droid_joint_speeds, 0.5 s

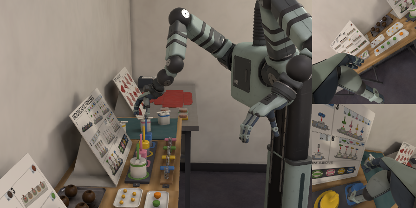R joints 130 3 39 114 67 0 80, 493 -175 158, 22 9 -97, 37 -93 0, 63, tips 13 1 104, 20 78 106, 6 77 105, -8 34 55. L joints 157 11 -82 126 -62 -16 -48, 307 471 273, 0 0 -100, -100 0 0, 81, tips 13 10 103, 18 -89 104, 3 -89 105, -11 -90 102. Torso joints 806. Base. Camera 805 1329 625, -23 -94 -26, -97 25 -2

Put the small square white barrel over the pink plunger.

[0.10, 0.46, -0.36, 0.28, -0.04, 0.21, 0.05, 0.21, 0.000, 0.000, 0.000, 0.000, 0.000, 0.000, 0.000, 0.000, 0.000, 0.000, 0.000, 0.000, 0.00, 0.00, 0.00, 0.00, 0.00, 0.00, 0.00, 0.00, 0.000, 0.000, 0.000, 0.000, 0.000, 0.000, 0.000, 0.000, 0.000, 0.000, 0.000, 0.000, 0.000, 0.000, 0.000, 0.000]
